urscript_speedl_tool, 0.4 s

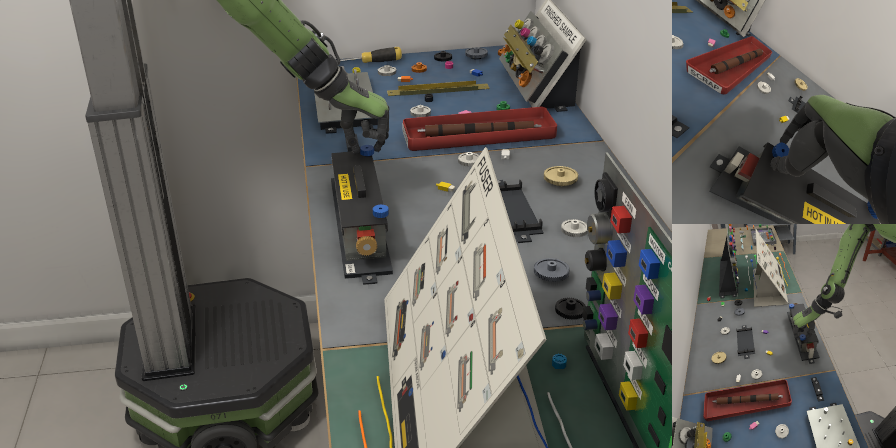R 15 744 1448, 0 100 0, 100 0 8, 14, tips 15 25 125, 15 64 125, 7 44 70, -10 42 61. Base. Camera 843, -3 53 85, 100 6 0

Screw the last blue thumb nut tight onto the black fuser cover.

speedl(in_tool([0.000, 0.000, 0.000, 0.00, 0.00, 0.00]), a=5)
rq_move(230)
set_thumb([-0.039, 0.016, -0.001])
set_index([0.037, -0.014, -0.001])
set_middle([0.000, 0.000, 0.000])
set_ring([0.000, 0.000, 0.000])
set_base([0.000, 0.000, 0.000])
